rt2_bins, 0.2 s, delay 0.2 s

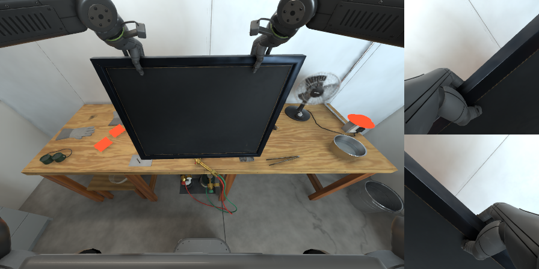R 601 -173 1398, 6 0 -100, 100 4 6, 4, tips 14 29 103, 19 46 105, 4 46 105, -10 47 101, -22 52 92. L 591 198 1395, 5 1 -100, -100 -3 -5, 4, tips 13 -29 103, 17 -45 105, 2 -46 104, -11 -46 102, -23 -51 91. Base. Head 0 49. Camera 139 0 1591, 66 0 -75, 0 -100 0

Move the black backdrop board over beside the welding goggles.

0 128 128 128 128 128 128 255 128 128 128 128 128 128 128 128 128 128 128 128 128 128 128 128 128 128 128 128 128 255 128 128 128 128 128 128 128 128 128 128 128 128 128 128 128 127 174 128 128 128
